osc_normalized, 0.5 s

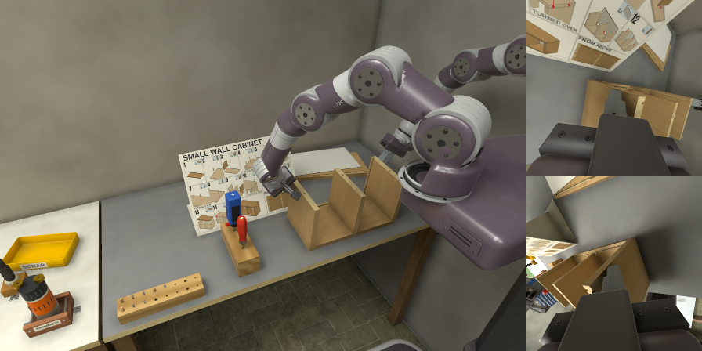R 530 -107 961, 7 53 -85, -19 -82 -53, 0. L 524 278 964, 40 -52 -75, -1 -82 57, 0. Base. Camera -299 679 1659, 77 -29 -57, -36 -93 -2

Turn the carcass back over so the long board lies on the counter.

[0.071, -0.037, -0.060, -0.005, -0.015, -0.004, 1.00, 0.071, 0.036, -0.056, -0.002, -0.039, -0.003, 1.00, 0.000, 0.000, 0.000]
